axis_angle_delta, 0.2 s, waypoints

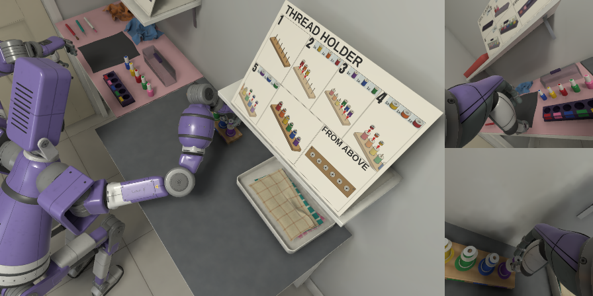R 679 -402 94, 3 -2 -100, 78 -62 4, 12, tips 15 33 125, 21 60 125, 4 61 126, -13 53 122. L 519 245 202, 34 3 -94, -94 -8 -34, 40, tips 15 -19 124, 21 -74 126, 4 -74 125, -13 -74 122. Base. Camera -9 -814 1081, 47 31 -83, 55 -84 0

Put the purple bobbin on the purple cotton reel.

right position: 0.0 0.0 -0.3; gripper: 0.0; thumb: 0.0 0.9 -0.2; index: 0.0 -0.6 -0.2; middle: 0.0 -0.5 -0.1; ring: 0.0 0.0 0.0
left gripper: 4.0; thumb: 0.0 0.0 0.0; index: 0.0 0.1 0.0; middle: 0.0 0.1 0.0; ring: 0.0 0.0 0.0
base: 0.0 0.0 0.0
